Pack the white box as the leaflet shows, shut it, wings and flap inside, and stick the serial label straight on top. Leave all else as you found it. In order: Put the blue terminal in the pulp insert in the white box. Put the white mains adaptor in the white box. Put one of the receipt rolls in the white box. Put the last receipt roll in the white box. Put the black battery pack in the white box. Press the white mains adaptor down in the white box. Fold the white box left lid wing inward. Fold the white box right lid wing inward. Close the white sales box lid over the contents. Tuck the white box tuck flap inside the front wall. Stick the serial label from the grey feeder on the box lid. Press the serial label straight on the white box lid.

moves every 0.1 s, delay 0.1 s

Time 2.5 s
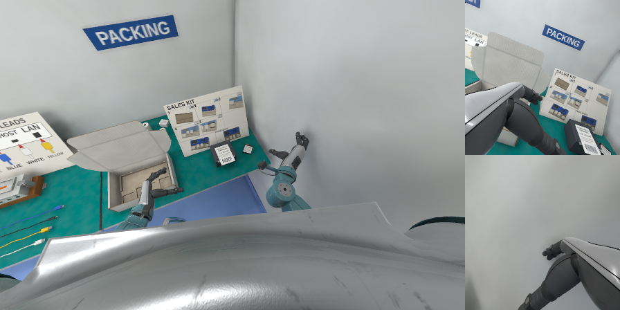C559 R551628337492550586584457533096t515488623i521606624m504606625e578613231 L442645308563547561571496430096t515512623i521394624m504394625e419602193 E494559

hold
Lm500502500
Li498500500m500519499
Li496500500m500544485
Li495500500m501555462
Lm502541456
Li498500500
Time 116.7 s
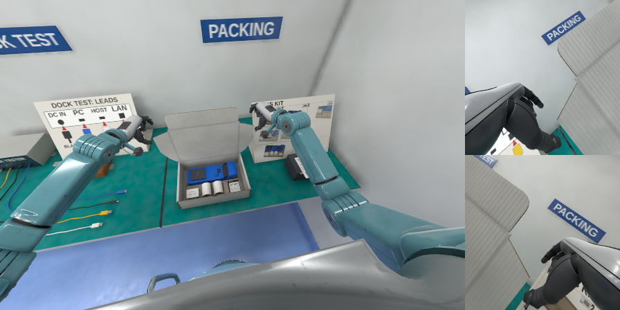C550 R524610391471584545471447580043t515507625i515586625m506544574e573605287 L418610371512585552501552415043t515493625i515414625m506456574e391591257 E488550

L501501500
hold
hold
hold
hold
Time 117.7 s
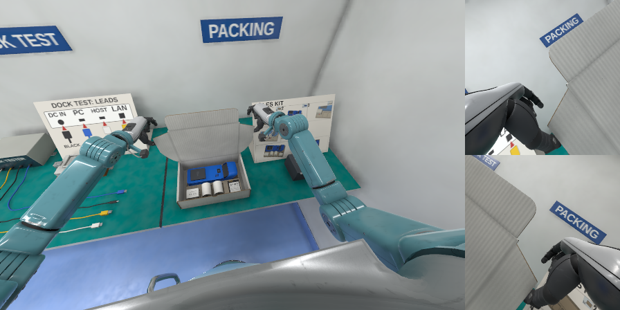C550 R522610387471584545471447580043t514507625i515586625m506544574e572607285 L423610369511584553501553415043t514492625i515414625m506456574e393593255 E488550

R500500482501500501500 L506500483501500500500
R498501483501501501500 L508501485
R495501483 L510501486501500500500t503501500
R493500483t506501500 L513500486t505501500
R490500483500499501500t508501500 L516500488500501499500t507500500
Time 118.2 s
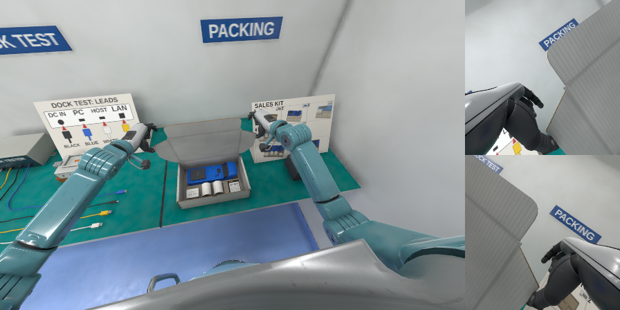C550 R521610377471583548472445579043t508506624i515586625m506544574e573611276 L426610360510583555501555417044t509494624i515414625m506456574e394598247 E488550

R486500484497497503500t511502500 L518501490498503496500t510499500
R484501487494494505500t513503501 L519502493496505493500t512498500
R487502492492494505500t511502501 L515503497495506492500t510498500
R490503497492494505500t508502500 L511503500495507492500
R492503498492494505500 L508502501495507492500t505499501
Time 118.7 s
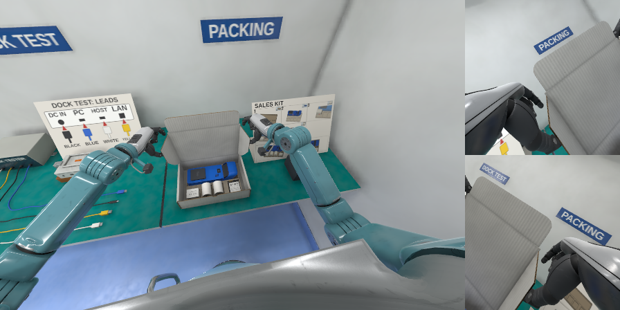C550 R515611371462585536468451581042t518507624i515586625m506544574e574611276 L434611356523585548498550413043t517493624i515414625m506456574e392596248 E488550

R493502498493494505500 L507502501495506492500
R494502499493494506500t503501500 L506502502495506493500
R494502500492494506500 L505502503494506493500t503499500
R494502501492494505500t502501501 L506502503494506492500t502499500
R494502501492494505500t501501501 L505503502495505492500t501499500
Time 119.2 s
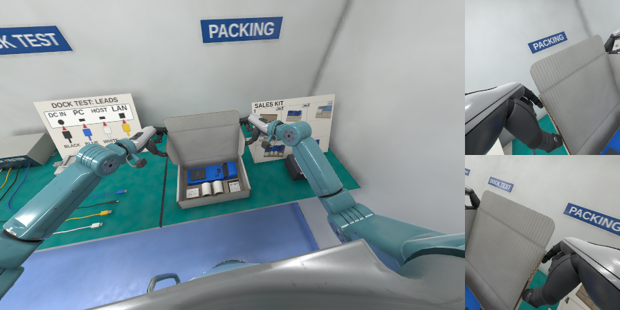C550 R511613370451585521463458583042t518508624i515586625m506544574e576608280 L438612357538585537494542409043t518493625i515414625m506456574e388591251 E488550

R495502501492495505500t500501500 L504503502495505492500t501499500
R496503501492495505500t500501500 L504503503495505492500t500499500
R496503501492495506500 L503502503495505492500
R496503502492495506500t501500500 L503503503494505492500t500499500
R497503502492495506500t501500500 L503503503494505492500
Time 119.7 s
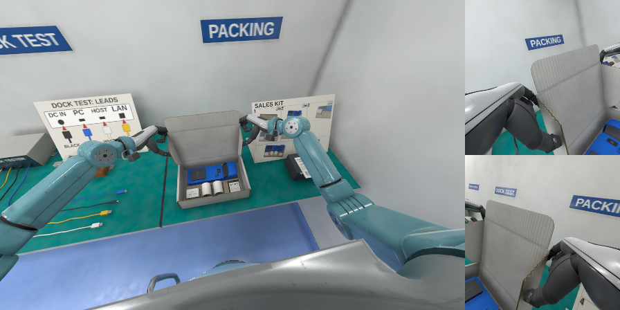C550 R509614370442581503458466584042t516508624i515586625m506544574e576605286 L440614358553581524490534407043t516493624i515414625m506456574e387586256 E488550

R497503502492495505500 L503503503495505492500
R497503501492495505500t501500500 L502503503495505491500t501499500
R497503501493496505500 L502503503495504492500
R498502501495498504500t501501500 L501502502497502495500
L501501500499501498500t501499500
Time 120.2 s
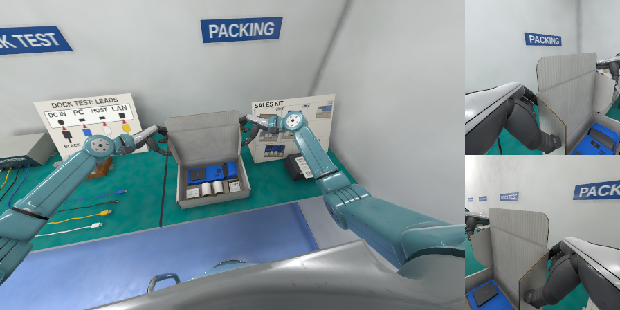C550 R507615370435575487453474584042t516507624i515586625m506544574e574602291 L442615358566575511486527405043t515493624i515414625m506456574e390586260 E488550

Rt501501500
hold
Lt501499500
hold
Lt502499500
hold
Rt501503500i500497500 Lt501497500i500503500
R501501497t500505500i500495500 L500500497t500495500i500505500
R503501495i500495500 L500500494i500505500
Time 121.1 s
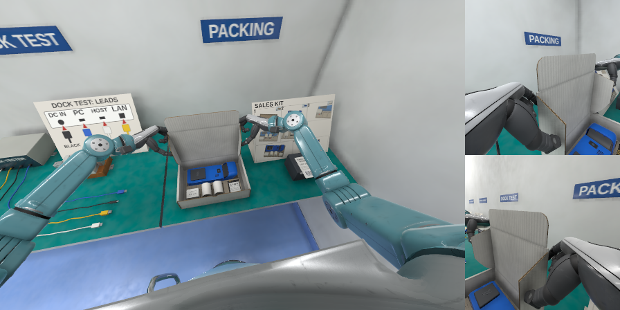C550 R507615370434574486453474585041t515508624i515585625m506544574e574602291 L442615358566574510486526405041t515492624i515415625m506456574e391587261 E488550

Rt501505500i500495500 Lt500495500i500505500
R500500499501500500500t501504500i500495500 L500500500t501496500i500505500
R500500500502500500500i500497500 L500500501501500500500t501496500
R500501499503500500500t501504500 L500501499503500500500t501500500i500501500
R501503494504500501500t501505500i500495499m500500499 L501502493505500501500t502493500i501506499m500500499e495501491
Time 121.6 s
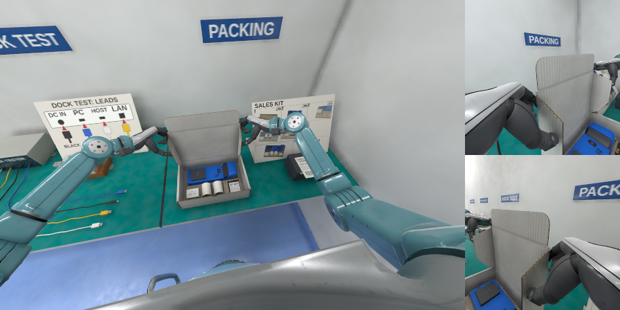C550 R508615369434574488453473584033t514513624i515578625m506544574e575603290 L442615357566574511485527405033t514487624i515422625m506456574e390587259 E488550

R502505488507500502500t502511499i501489498m500500497 L503504488507499502500t502487499i501512498m500500497
R503507481510500502500t502515498i501484497 L504507481510499502500t502484498i501516497
R504509476513500502500i501487498m500500497 L505510476512500502500i501512498m500500497
R504512475514500503500t502509499i501491499m500500497 L505513475514501502500t502491499i501509499m500500497
R504515476514500503500t501504500i500496500m500500497 L505515476514500502500t502496500i500504500m500500497
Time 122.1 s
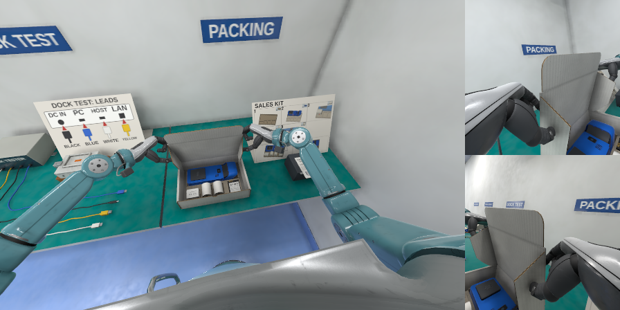C550 R509618360432573501454457578018t514523623i516568624m506544571e578608279 L443618349563573524484543411017t514476623i516432624m506456570e387590249 E488550

R504517477513500503500t502502500i500498500m500500497 L505517477514500502500t502499501i500502501m500500497
R503519478513500503500t502500501i500499501m500500497 L506519478514500502500t502501501i500500501m500500497
R503521480514500503500t502499501i500500501e492510467 L505521480514500502500t502500500i500501500
R502521483513500503500m501500500 L505521483513500502500t502499500i500502500m500500501
R501514490508500502500t502501500i500498500m500500502 L503514490508500502500t502499500m500500502
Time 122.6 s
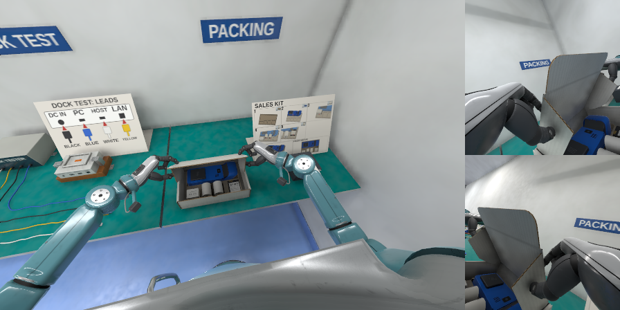C550 R511627350429567519457436564018t513523624i516568625m506544566e579614261 L445627338560567543482564425018t513476624i516432625m506456566e394603232 E488550

Rm500500503 L502506496i500501500m500500503
Ri500498500m500500503 L501502500m500500503
Rt502501500i500499500m500500503 Lt502500500m500500503
hold
Rm500500502 Li499500500m500500502
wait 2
R505491502503497495500m500500501 L500501500499501499500t502502501i500499500m500500501
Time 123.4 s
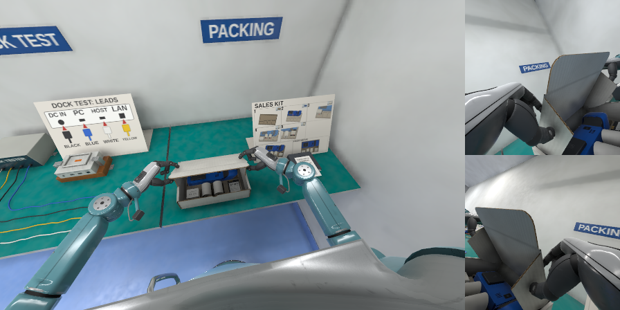C550 R512630348428566522458433561018t513522624i516568626m507544572e577616256 L445630336559566546481567428018t513477624i515431625m507456572e400607228 E488550

R512481504507493489500 L499502499498502498500t502510501i500490501m500500502
R515476506508491487500t502495500i500508500 L499503499498503498500t502519501i500481500
R514477506508491487500t501496500i500507500m500500502 L499502499498503498500t502520500i500480500m500500502
R505476504509491486500t500494500i499508500 L499502499498503498500t502516499i501484499
R496475502509491486500 L498503499498503499500t502511499i501491499
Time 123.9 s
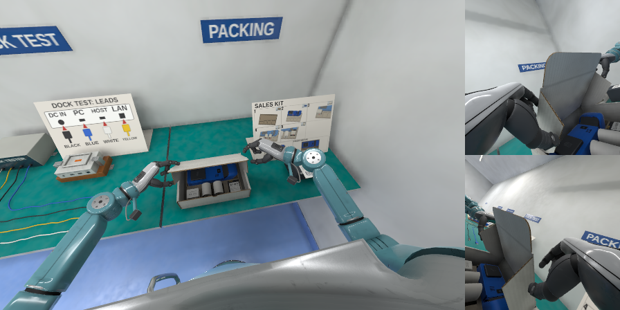C550 R518620350440576523437437545025t515519624i516574626m507543573e588610266 L445630335563565542480566427047t514495625i515410626m507457574e400607229 E488550

R491474501509491486500 L498502499498502499500t501503500i501495499
R489473501509491486500i500501500 L498502499498502499500t500499500i500499499
R486473500509491486500 L498502499498503498500i500502500
R484473498509491486500 L497502499i500504501
R479477495509491486500 L497502499498502499500t500499500i500505501
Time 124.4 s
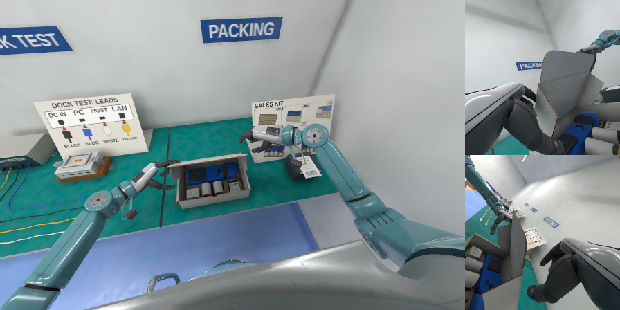C550 R514608351456585527418449526029t515516624i515577626m507543574e590604278 L444631335567565537478564426055t515500624i515402624m507457574e399606231 E488550

R474482492509491487500 L498502498498502498500i500506501
R464487487509491487500 L500502498498499496500i499508501
R455490481509491487500 L502502499499495495500i499508501
R450492478509491487500e461496524 L503501499499493494500i499508501
R449492478509492487500e455494523 L503501498499492494500i500508501
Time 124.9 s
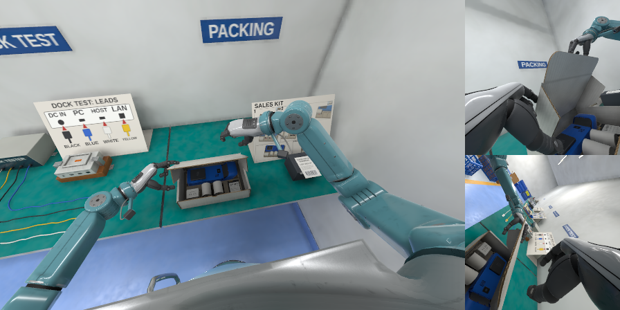C550 R498599346473589536405470504029t515516624i515577626m507543574e582598292 L444632334570562536483563424054t515499624i515405625m507457574e400607230 E488550

R448492478508492486500e453489523 L503501498498492493500
R449492478508491487500e452486521 L503501499499492493500i500507501
R453496478508492489500e459482519 L503501499499492494500
R460500478506494491500e468482515 L504501499499492494500
R469508477503496495500e476492505 L504500499499492493500
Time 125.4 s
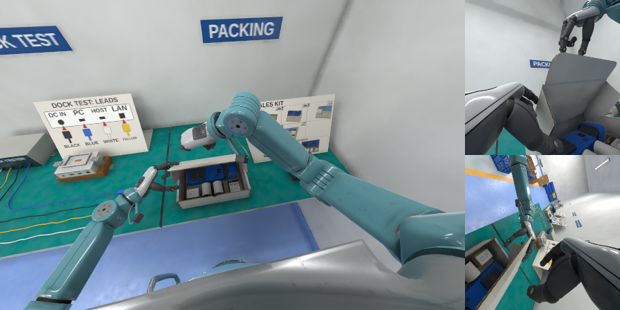C550 R471595335489587547401495486029t515516624i515577626m507543574e558592304 L446632334571555544501562422052t515499624i515409626m507457574e406610225 E488550

R478514478501498498500 L504501499499493494500
R489510486 L502501499499496496500i500503500
L501500499
hold
Li500502500
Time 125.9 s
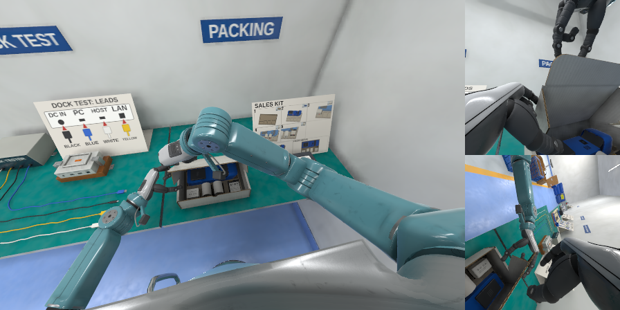C550 R461599326492586550402501482029t515516624i515577626m507543574e550591305 L447632334571549550514560421051t515499624i515409626m507457574e410612222 E488550

hold
hold
R500507496 L500499501499499500500t500493500i500501500
R501513492 L500498501498499500500t500487500i500501500
R502512490 Lt500487500i501500500
R502509490 Lt500499500i500505500m500500499
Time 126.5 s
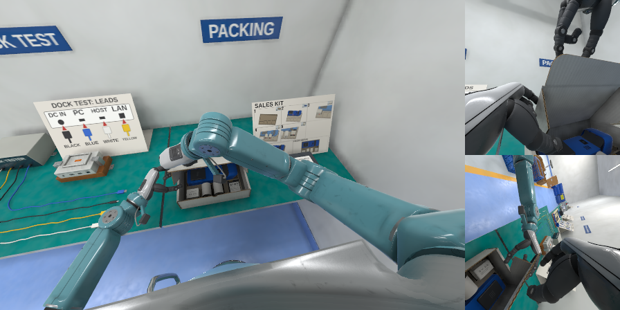C550 R462602324491587549402500482029t515516624i515577626m507543574e551594303 L447631334571550550515559420043t515490624i515409625m507457574e409612222 E488550

R502508490501500500500 Lt500498500i500511500m500500497
R502509489 Lt501489499i501520499
R502511490502500500500 Lt501485499i501517499m500500497
R502513490503500501500t502500501 Lt501483499i501516499m500500497
R502515491 Lt501485499i501516499m500500497
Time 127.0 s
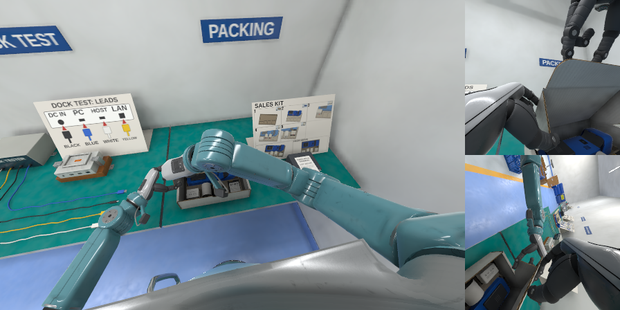C550 R462606320491585551402500482029t514516624i514577625m507543574e553596300 L447632334571550550515559420038t515488624i515416625m507456571e409612221 E488550

R502517492502500500500 Lt502485499m500500497
R501520494503500500500i502500500 Lm500500497
R501523496503500500500t504500500
R501525500503500500500 L499498501499501500500m500500497
R500526504503500500500t505500500
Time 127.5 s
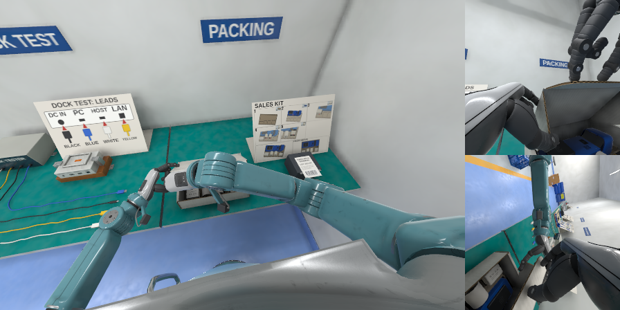C550 R463615317490581557401500483029t513516625i515577625m507543574e557602294 L447632334570550551515559421038t514489624i515416625m507456567e410612221 E488550

R499525509503500500500
R499522512504500500500 Lt504484499m500499498
R499514509i501500500
L500499500
Ri499500500
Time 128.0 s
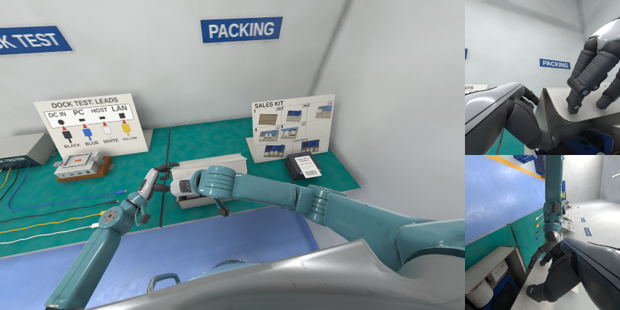C550 R462624321490578562401500483029t516516625i516577625m507543574e559603292 L447631334571549551515559421037t515487624i515415625m507455563e409612222 E488550

hold
R500503502t502501500 Lt501490499i500513499
R500505505501500500500 L500501499t500497500i500504500
R499506508t501501499 L500501499500501500500t500501500i501500500
R499505508501500501500 Lt500502500i500499500
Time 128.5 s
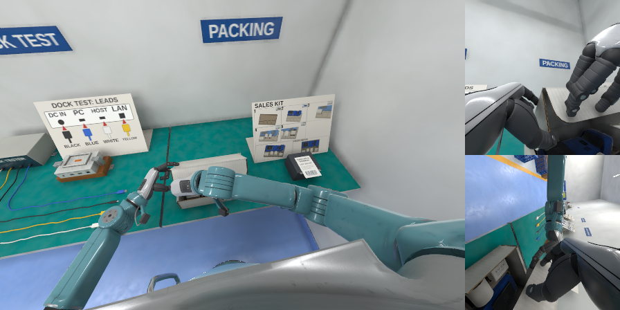C550 R462625321489577562402500483029t517516625i515577625m507543574e559603292 L447631334571550550515559421037t515487624i515414625m507455563e409612222 E488550

R500503507t499500500 L499501500500501501500t500503500i500499500
R500503506t498499500 L497501499500506505500t500503500i500499500
R500503506 L495501498501512510500t500508500i500496500m500500502
R500504504501500499500t498499500 L493501497501514512500t500509500i501495500m500501506
R500505502t498499500 L493501496502514512500i501495500m500502507e476486513
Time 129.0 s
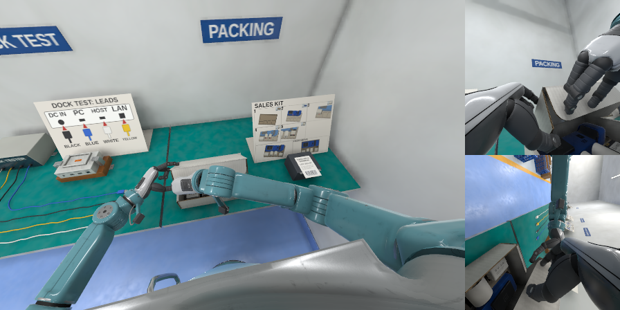C550 R462626323488577563402500482028t517517624i515577625m507543574e560603292 L446632333571557541496561421049t515495624i515407625m507456565e403609226 E488550

R501509499t498499501 L495501494502515513500m500501507e479486513
R501514497t498499501 L495503493502515513500m500500505e483488511
R502518496 L496506492502513512500
R503521495 L497509492502512512500i500502501m500499502
R502522496 L497511493503511511500i500503501
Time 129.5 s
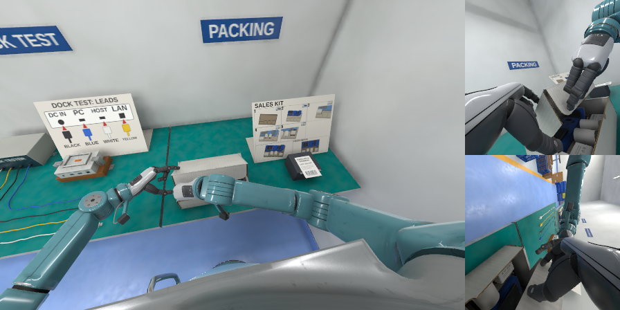C550 R462632321489577563402500482028t514517625i515577625m507543574e561605290 L443634329566570528466560428054t515498624i515403625m507457573e396604230 E488550

R502522496t500498500 L498513493503509509500i500504501
R502520498 L499513494501506506500i500505501
R501519499 L500512494499504504500
R501518499 L501513494i500506500
R501516499500500500500 L501513495498501501500i501507500
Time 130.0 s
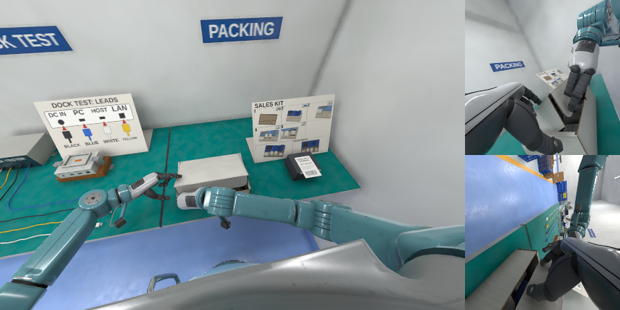C550 R462642318489577563402500482028t516517625i515577625m507543574e562608285 L442640325560577522450557435054t515498624i515403625m507456574e394603232 E488550

R501509500t498498500 L501509497
R501503502 Li501508501
L500502499
Rt497497499 Li501509501
Li501509502
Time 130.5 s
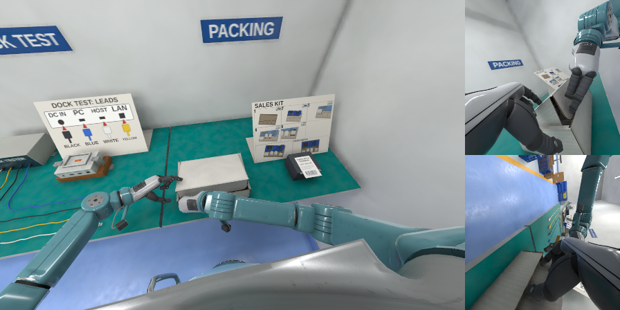C550 R463646317489577563402500482028t516517625i515577625m507543574e562609283 L442643324559578521450556434053t515498624i515404624m507456574e395603232 E488550

L500501499
R500499503 Li501509502
Rt497499500 Li501509501
R500499502 L500503499i501510501
R502497497 L500507497498500500500
R506495491t497500501 L501512496495500500500i500509501
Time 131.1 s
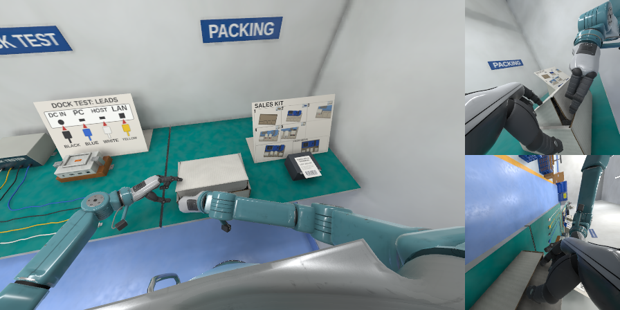C550 R463646316489577563402500482030t515515624i515577625m507543574e563609282 L442643324559578520450556434052t515498624i516406625m507456574e395603232 E488550

R511492489t497501501 L501515495493500499500
R513490489t501502500 L501515496492500498500
R513490494t502502500 L500514497493500499500
R510492498 L500512498494500500500i500504500
R508493500 L500510498496500500500
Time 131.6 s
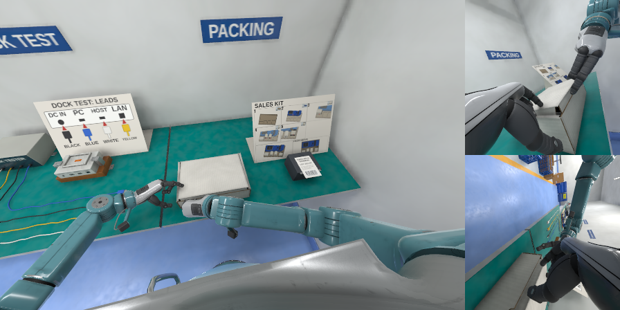C550 R468642312489577563402500482029t514516624i515577625m507543574e568610281 L443650322561578512451549428050t515498624i515410626m507456574e397604234 E488550

R508493500 L500508499497500499500i500502500
R508493500 L500505500i500502500
R508494500 L500501500i500502500
R508493500 L498493500i500501500
R509493500 L495484499
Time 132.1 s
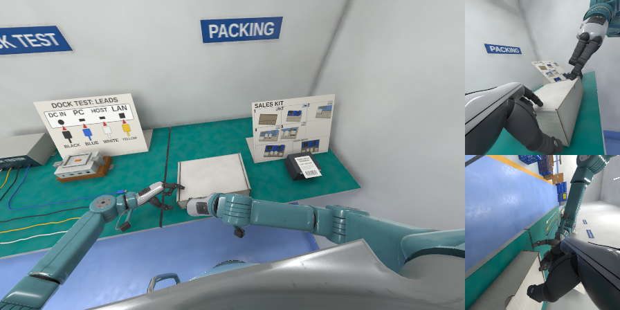C550 R473638312489577563402500482029t515517625i515577625m507543574e572609281 L443653321562578508451547426051t515498624i515409625m507456574e397604235 E488550

R508493499 L488477496i500499500e482487493
R507494499 L483476493i500498500e480485490
R505497500 L487485494e488491493
hold
L500499500
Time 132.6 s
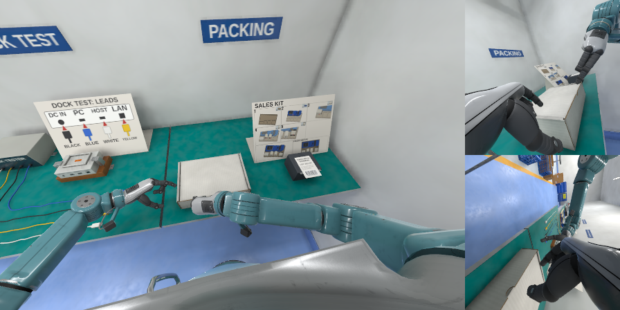C550 R477635311489577563402500482029t515517625i515577625m507543574e576608282 L437644319561578508451546426051t515498624i515408626m507456574e390599231 E488550

hold
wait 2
Rt500499500i500501500m500500501
Rt500493501i501508501m499501511
Rt501484501i503519501m498513533
Rt501481500i505521500m498544547
